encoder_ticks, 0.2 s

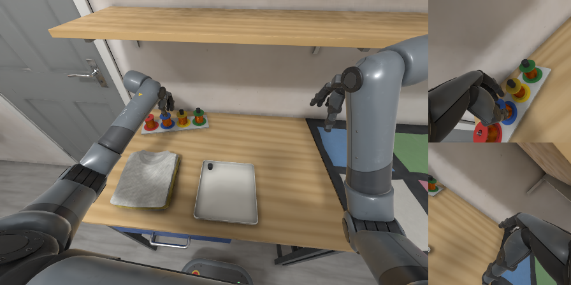R joints 34 25 -1 122 24 -115 23, 556 -252 1092, 0 0 -100, 100 0 0, 96, tips 17 -13 122, 29 106 123, 6 107 125, -18 107 121. L joints 35 37 -14 84 36 -73 13, 700 319 926, 0 1 -100, -100 10 0, 27, tips 17 -25 123, 26 -69 124, 6 -69 125, -13 -40 67. Torso joints 649. Base. Head 9 49. Camera 128 12 1401, 65 10 -75, 15 -99 0
2434,2332,2039,3438,2318,735,2306,96,17,-13,122,29,106,123,6,107,125,-18,107,121,2443,2471,1886,3001,2458,1222,2193,27,17,-25,123,26,-69,124,6,-69,125,-13,-40,67,649,0,0,2048,2146,2603

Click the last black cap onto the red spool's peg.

2434,2332,2039,3438,2318,736,2306,96,17,-13,122,29,106,124,6,107,125,-18,107,121,2413,2476,1887,3062,2508,1206,2131,27,17,-25,123,26,-69,125,6,-68,124,-13,-40,67,649,0,0,2048,2148,2603
